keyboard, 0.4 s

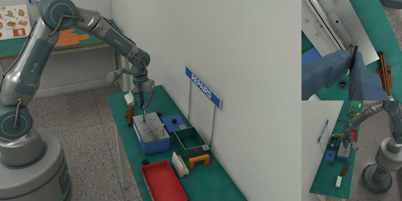R -62 732 1117, 2 100 2, -87 1 49, 3. Base. Camera 898, -2 53 85, 100 3 0

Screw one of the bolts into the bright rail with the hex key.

> f1 w2 k1 e48 x2
